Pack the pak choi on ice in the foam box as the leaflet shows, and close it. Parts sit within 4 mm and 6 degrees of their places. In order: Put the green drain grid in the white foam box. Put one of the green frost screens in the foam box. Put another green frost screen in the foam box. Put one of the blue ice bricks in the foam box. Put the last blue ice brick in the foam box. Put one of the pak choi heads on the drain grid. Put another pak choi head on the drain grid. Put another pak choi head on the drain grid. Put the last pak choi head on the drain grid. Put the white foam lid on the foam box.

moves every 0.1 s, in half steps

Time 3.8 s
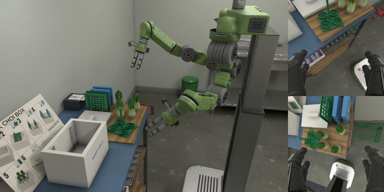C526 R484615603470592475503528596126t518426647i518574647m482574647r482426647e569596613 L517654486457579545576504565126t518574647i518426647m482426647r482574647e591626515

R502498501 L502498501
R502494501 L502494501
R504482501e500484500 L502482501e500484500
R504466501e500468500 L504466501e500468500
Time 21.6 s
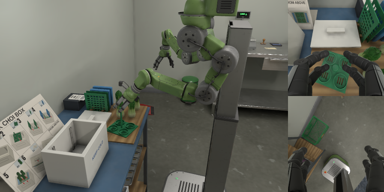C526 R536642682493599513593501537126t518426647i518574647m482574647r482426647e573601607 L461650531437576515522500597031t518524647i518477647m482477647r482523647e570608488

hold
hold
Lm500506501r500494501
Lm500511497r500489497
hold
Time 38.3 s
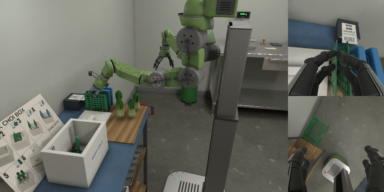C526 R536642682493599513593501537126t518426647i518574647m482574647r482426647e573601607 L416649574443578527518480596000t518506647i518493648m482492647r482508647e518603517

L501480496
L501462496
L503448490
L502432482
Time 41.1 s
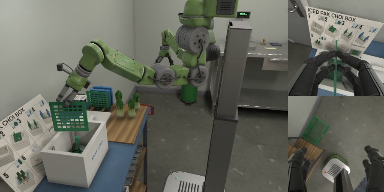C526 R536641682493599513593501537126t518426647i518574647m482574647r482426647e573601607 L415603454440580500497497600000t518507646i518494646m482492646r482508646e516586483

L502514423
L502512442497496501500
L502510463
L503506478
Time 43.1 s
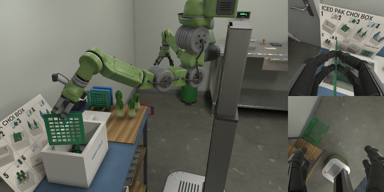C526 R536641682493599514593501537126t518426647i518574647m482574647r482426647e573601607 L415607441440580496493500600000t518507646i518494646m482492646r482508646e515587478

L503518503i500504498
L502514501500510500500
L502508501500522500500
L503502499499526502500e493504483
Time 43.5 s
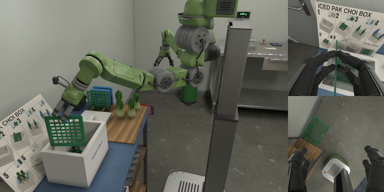C526 R536642682493599513593501537126t518426647i518574647m482574647r482426647e573601607 L415610442440580500500500600000t518507646i518494646m482492646r482508646e515588477

L504504499500524500500
L504500501500522500500
L504502501500518500500
L504502501500510500500
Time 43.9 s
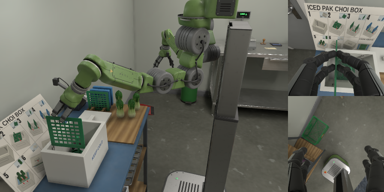C526 R536641682494599514593501537126t518426647i518574647m482574647r482426647e573602607 L415611442440580509516500599000t518507646i518494646m482492646r482508646e513588475

hold
hold
hold
hold
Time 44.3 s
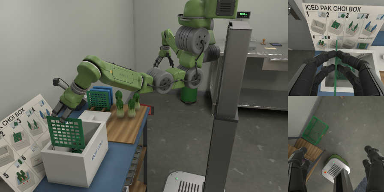C526 R536641682493599514593501537126t518426647i518574647m482574647r482426647e573602607 L415612442441580510517500599000t518507646i518494646m482492646r482508646e513588474

hold
hold
L503500499500502500500
L502502501
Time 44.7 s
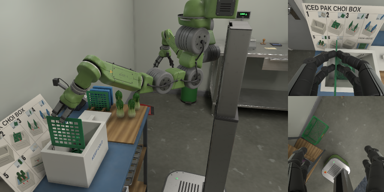C526 R536641682493599514593501537126t518426647i518574647m482574647r482426647e573602607 L415612442441580510518500598000t518507646i518494646m482492646r482508646e513588474

L502506501
L502508501
L504510499
L504512501
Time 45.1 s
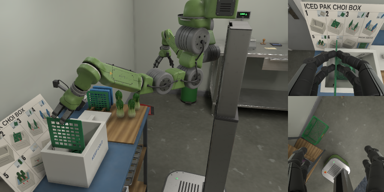C526 R536641682493599514593501537126t518426647i518574647m482574647r482426647e573602607 L415614442441580511518500598000t518507646i518494646m482492646r482508646e513589474

L502512501
L502506501
hold
hold
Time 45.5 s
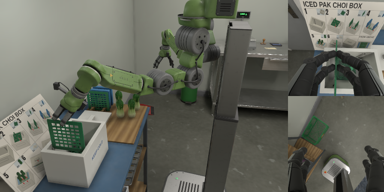C526 R536641682493599514593501537126t518426647i518574647m482574647r482426647e573602607 L415615442441580511518500598000t518507646i518494646m482492646r482508646e514590475

hold
L504524501497500501500
L502552501493500502500
L502580501489500501500
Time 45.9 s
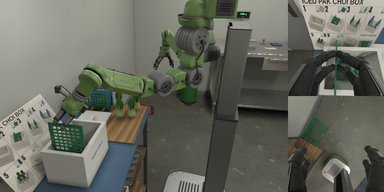C526 R536641682493599514593501537126t518426647i518574647m482574647r482426647e573602607 L415621442440580509518502598000t518507646i518494646m482492646r482508646e515593476

L502592501487500502500
L504594501486500504500
L504584501486500504500
L502562501489498503500
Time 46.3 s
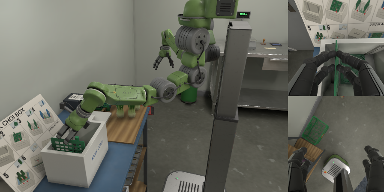C526 R536641682493599514593501537126t518426647i518574647m482574647r482426647e573602607 L415640442439579502518512598000t518507646i518494646m482492646r482508646e518602479

L502540501
L503524499
L503514499
L503506499
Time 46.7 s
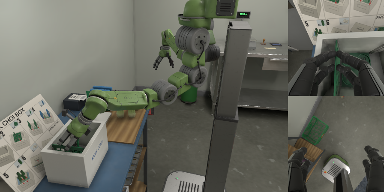C526 R536641682493599514593501537126t518426647i518574647m482574647r482426647e573602607 L415646442439579499517514597000t518507646i518494646m482492646r482508646e520605480

hold
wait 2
Lt500499499i500502499m500504498r500497499
Lt500503500i500498500m500500499r500501500
Lt500507500i500493501m500496500r500505500
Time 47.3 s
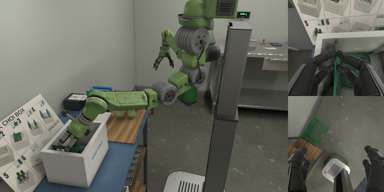C526 R536641682493599514593501537126t518426647i518574647m482574647r482426647e573602607 L415647442439579499517514597000t518509646i518493646m482491646r482509646e520605480

Lt500508500i500491500m500494500r500506500
Li500493501
Lt500502500
L502490501i500499500
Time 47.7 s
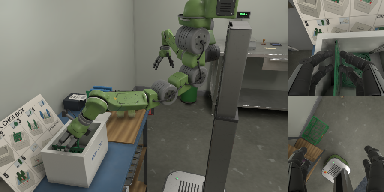C526 R536641682493599514593501537126t518426647i518574647m482574647r482426647e573602607 L415646442439579499517514597014t518515646i518485647m482486646r482514646e520605480

L502476501
L503462503t500499501i500501500
L504454508
L502456526502502501500
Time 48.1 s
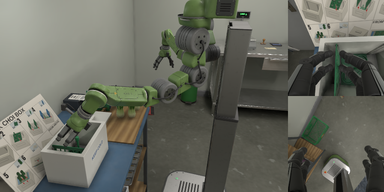C526 R536641682493599514593501537126t518426647i518574647m482574647r482426647e573602607 L415639443439579499517514597013t518514647i518486647m482486646r482514646e519603481

L502464553504502499500
L503476581
L505484601504500499500
L506488611504500499500
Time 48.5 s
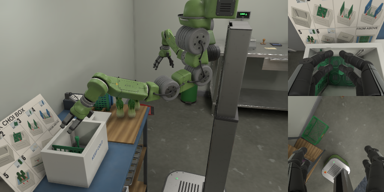C526 R536641682494599514593501537126t518426647i518574647m482574647r482426647e573602607 L415634460439579502518512598012t518514647i518486647m482486646r482514646e522602486

L505490613504500499500
L504494611504500499500
L504498611506502500500
L504498611506502500500
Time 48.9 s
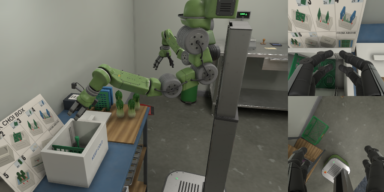C526 R536642682494599514593501537126t518426647i518574647m482574647r482426647e573602607 L416633484439579504518509598012t518514647i518486647m482486646r482514646e527602493

L504500611507500498500
L504498611
L504500611506502500500
L504502611506502500500
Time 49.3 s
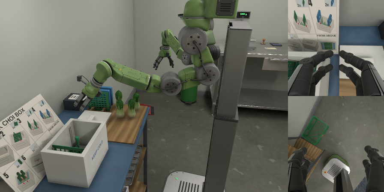C526 R536642682494599514593501537126t518426647i518574647m482574647r482426647e573602607 L416634507440580507518505598012t518514647i518486647m482486646r482514646e529602498

L504502611506502500500
L506502611504500499500
L506504611504500499500
L504504611506502500500
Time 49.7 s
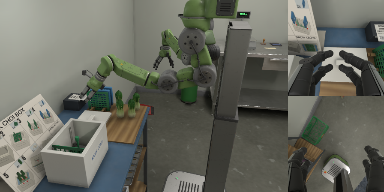C526 R536642682493599514593501537126t518426647i518574647m482574647r482426647e573602607 L417634531440580509518502598012t518514647i518486647m482486646r482514646e527601504

L505504609507502498500
L505504609507500498500
L505504609506500500500
L505506609
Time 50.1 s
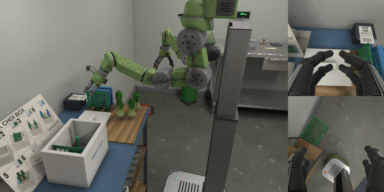C526 R536642682493599513593501537126t518426647i518574647m482574647r482426647e573602607 L417636554441580512518498598012t518514647i518486647m482486646r482514646e523600511

L505504609504502499500
L505506607506502500500
L505508602506502500500
L504506585504500499500
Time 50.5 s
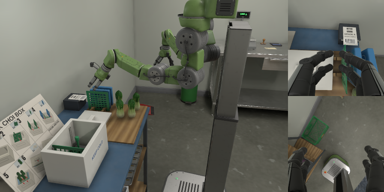C526 R536642682493599513593501537126t518426647i518574647m482574647r482426647e573602607 L418638577441580515518495598012t518514647i518486647m482486646r482514646e517598521

L503502562504500499500
L503502535
hold
L503500499
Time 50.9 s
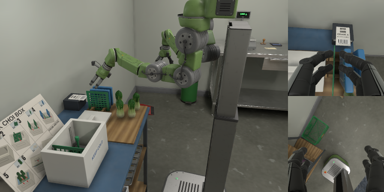C526 R536642682493599513593501537126t518426647i518574647m482574647r482426647e573602607 L418638584442580516518494598012t518514647i518486647m482486646r482514646e515596526

L501498496
hold
hold
hold
L499498496
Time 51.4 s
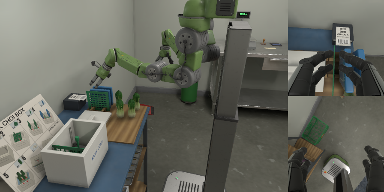C526 R536642682493599513593501537126t518426647i518574647m482574647r482426647e573602607 L418638584442580516518494598012t518514647i518486647m482486646r482514646e515596526

hold
hold
L501498496
hold
L501502496
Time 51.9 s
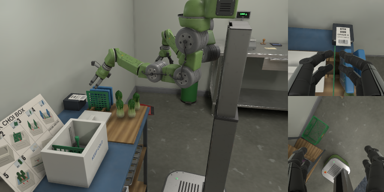C526 R536642682493599513593501537126t518426647i518574647m482574647r482426647e573602607 L418638583442580516518494598012t518514647i518486647m482486646r482514646e515596526

L501514496
L502526494
L502534494
L501534496502502501500
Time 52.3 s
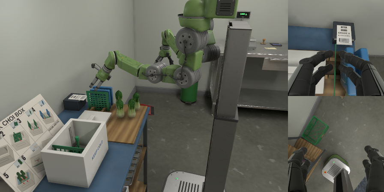C526 R536642682493599513593501537126t518426647i518574647m482574647r482426647e573602607 L418643583442580516518494598012t518514647i518486647m482486646r482514646e515598525

L501532496
L503526497
L503516497
hold
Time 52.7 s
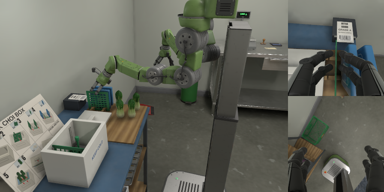C526 R536642682493599513593501537126t518426647i518574647m482574647r482426647e573602607 L418649583442579517519493598012t518514647i518486647m482486646r482514646e515600525

hold
hold
Lt500494500i500505500m500505500r500496500
hold
Lt500494499i500506499m500505500r500496500
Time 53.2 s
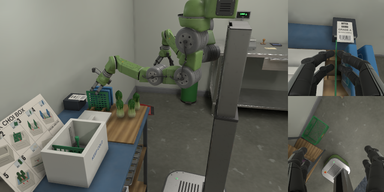C526 R536642682493599513593501537126t518426647i518574647m482574647r482426647e573602607 L418649583442579517519493598003t518509647i518490647m482489647r482511646e515600525

Lt500494499i500506499m500505500r500496500
Lt500496500i500505500m500505500r500496500
Lt500497500i500504500m500505500r500496500
L501496498t500499499i500503499m500503499r500498499
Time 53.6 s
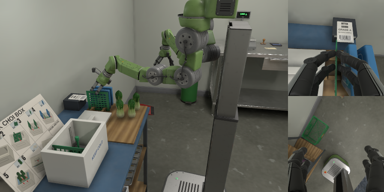C526 R536642682493599513593501537126t518426647i518574647m482574647r482426647e573602607 L418649583442579517519493598000t518506647i518493647m482493647r482509647e515600525

L501492498t500497498i500505497m500505497r500495498
L501482498
L501468496
L502456492
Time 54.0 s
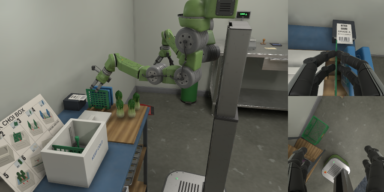C526 R536642682493599513593501537126t518426647i518574647m482574647r482426647e573602607 L418644583442579517519493598000t518506647i518493646m482493646r482509647e515599525

L503448484
L503442472500502500500r500496498
L502440454
L503440438497504501500
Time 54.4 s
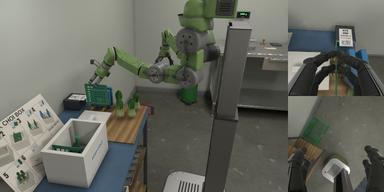C526 R536642682493599513593501537126t518426647i518574647m482574647r482426647e573602607 L418633576442579518520493598000t518506646i518493646m482493646r482509646e517596522

L504444423497504501500
L504446411498506499500
L504448404498506499500
L505450401498506499500
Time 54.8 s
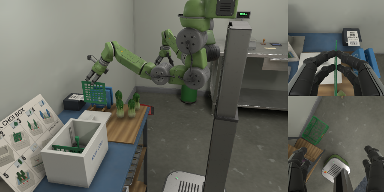C526 R536642682493599513593501537126t518426647i518574647m482574647r482426647e573602607 L419621558442579519525495597000t518506646i518493646m482493646r482509646e520595514

L505454399498506499500
L504456398497506501500
L504458398497506501500i500503498
L504462396498506499500
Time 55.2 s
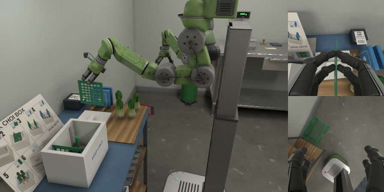C526 R536642682493599513593501537126t518426647i518574647m482574647r482426647e573602607 L420613538442579521530496595000t518506646i518493646m482493646r482509646e524593506

L506464397498506499500
L505468394497506501500
L505470394497506501500
L505474394496506499500t500498499
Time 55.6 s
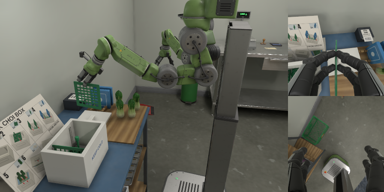C526 R536642682493599513593501537126t518426647i518574647m482574647r482426647e573602607 L420606516443579523534497594000t518506646i518493646m482493646r482509646e525593500

L505476394496506499500
L505482394497506501500
L507490395497506501500
L507496399498506499500
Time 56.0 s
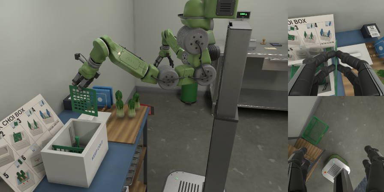C526 R536642682493599513593501537126t518426647i518574647m482574647r482426647e573602607 L421603494444579524539499592000t518506646i518493646m482493646r482509646e523591493

L506502410498506499500
L503506425
L503510444497502501500
L504510461498502499500
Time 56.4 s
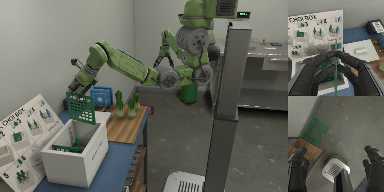C526 R536641682493599513593501537126t518426647i518574647m482574647r482426647e573602607 L422605480445579525541500591000t518506646i518493646m482493646r482509646e521590488

L503508478
L503502490
L503500497499500502500
hold
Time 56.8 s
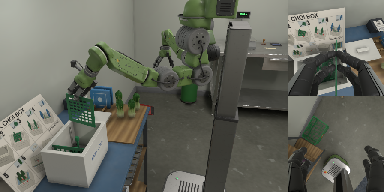C526 R536642682493599513593501537126t518426647i518574647m482574647r482426647e573602607 L422606478445579525542500591000t518506646i518493646m482493646r482509646e521590487

hold
hold
hold
hold
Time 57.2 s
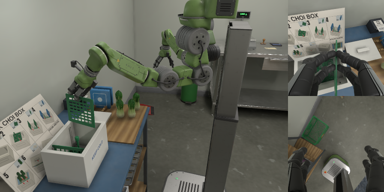C526 R536642682493599513593501537126t518426647i518574647m482574647r482426647e573602607 L422606478445579525542500591000t518506646i518493646m482493646r482509646e521591487

L504498501
hold
hold
hold
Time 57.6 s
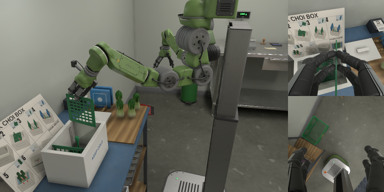C526 R536642682493599513593501537126t518426647i518574647m482574647r482426647e573602607 L422606478445579525542500591000t518506646i518493646m482493646r482509646e521591487

hold
hold
hold
hold
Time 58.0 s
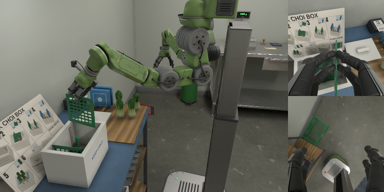C526 R536642682493599513593501537126t518426647i518574647m482574647r482426647e573602607 L422606478445579525542500591000t518506646i518493646m482493646r482509646e521591487

hold
hold
hold
hold
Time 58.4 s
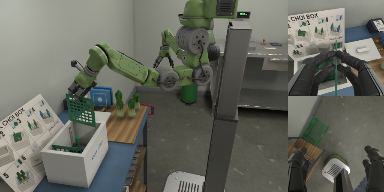C526 R536642682493599513593501537126t518426647i518574647m482574647r482426647e573602607 L422606478445579525542500591000t518506646i518493646m482493646r482509646e521591487

L502500501
L503506503500502500500
L505512504500504500500
L505516504500504500500
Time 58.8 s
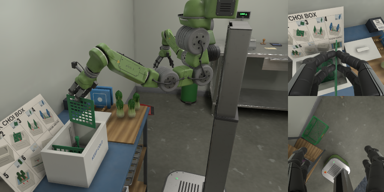C526 R536642682493599513593501537126t518426647i518574647m482574647r482426647e573602607 L422608479445579526543500590000t518506646i518493646m482493646r482509646e521591487

L504518501500500500500
L503516499500490500500
L503508499500478500500
L502504501500474500500
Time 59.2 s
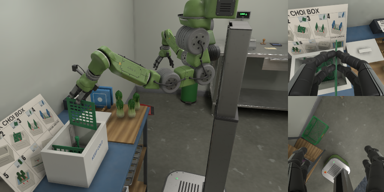C526 R536641682494599514593501537126t518426647i518574647m482574647r482426647e573602607 L422611478443580521534500594000t518506646i518493646m482493646r482509646e523593488

L502502501500476500500
L503504499500478500500
L503502499499482502500
L503502499500490500500
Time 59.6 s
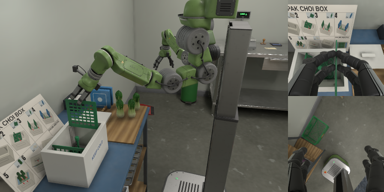C526 R536642682493599513593501537126t518426647i518574647m482574647r482426647e573602607 L422611478440579512521501598000t518506646i518493646m482493646r482509646e526595491

hold
hold
hold
hold
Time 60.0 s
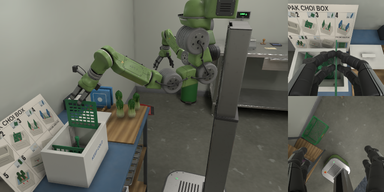C526 R536642682493599513593501537126t518426647i518574647m482574647r482426647e573602607 L422612478441580512520500598000t518506646i518493646m482493646r482509646e526595491

hold
hold
hold
hold
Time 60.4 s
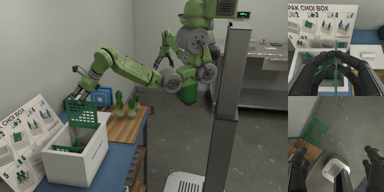C526 R536642682493599513593501537126t518426647i518574647m482574647r482426647e573602607 L422612478441580512520500598000t518506646i518493646m482493646r482509646e526595491

hold
hold
hold
hold
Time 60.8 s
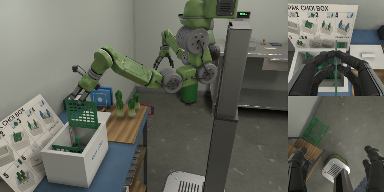C526 R536642682493599513593501537126t518426647i518574647m482574647r482426647e573602607 L422612478441580512520500598000t518506646i518493646m482493646r482509646e526595491

L503502499
L503506499
L503510499
L503510499
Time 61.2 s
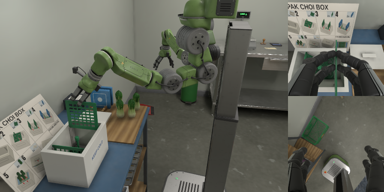C526 R536642682493599513593501537126t518426647i518574647m482574647r482426647e573602607 L422613478441580512520500598000t518506646i518493646m482493646r482509646e526595491

L502512501
L502510501
L503506499
hold
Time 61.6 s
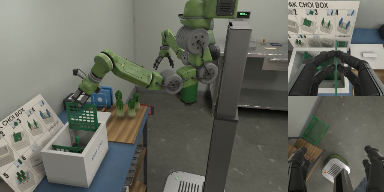C526 R536642682493599513593501537126t518426647i518574647m482574647r482426647e573602607 L422615478441580512520500598000t518506646i518493646m482493646r482509646e527596491

Le489532496
Le489532496
hold
hold
